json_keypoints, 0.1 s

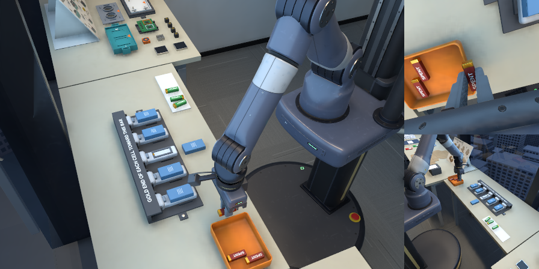R 503 111 72, -1 -1 -100, -20 -98 1, 15. Base. Camera 863 532 933, -38 -57 -73, -83 55 0
{"arm": {"points": [504.1, 111.9, 192.1, 506.6, 128.2, 71.9, 499.4, 93.9, 72.2]}, "base": [0.0, 0.0, 0.000]}

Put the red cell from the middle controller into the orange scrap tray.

{"arm": {"points": [499.1, 169.6, 189.7, 501.0, 183.8, 69.6, 494.8, 154.4, 69.8]}, "base": [0.1, 0.1, 0.000]}
